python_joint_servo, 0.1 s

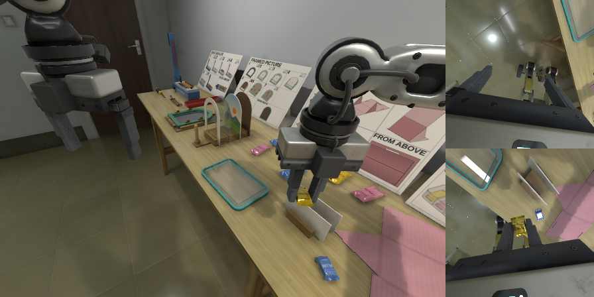R joints 109 30 -92 108 -72 91 -110, 381 -74 157, 0 0 -100, 15 -99 0, 26. L joints -14 128 34 115 130 -87 41, 342 272 236, 0 0 -100, 0 -100 0, 110. Torso joints 290. Base. Camera 129 18 403, 82 17 -55, 21 -98 0
right.servo_j([1.910, 0.517, -1.614, 1.887, -1.252, 1.596, -1.928])
right.gripper.move(0.026)
left.servo_j([-0.246, 2.238, 0.602, 2.013, 2.267, -1.523, 0.714])
left.gripper.move(0.110)
torso.move(0.290)
base.move(0.000, 0.000, 0.000)

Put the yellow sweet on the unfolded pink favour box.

right.servo_j([1.911, 0.519, -1.614, 1.889, -1.252, 1.596, -1.926])
right.gripper.move(0.021)
left.servo_j([-0.244, 2.237, 0.602, 2.015, 2.267, -1.523, 0.715])
base.move(0.004, 0.000, -0.002)
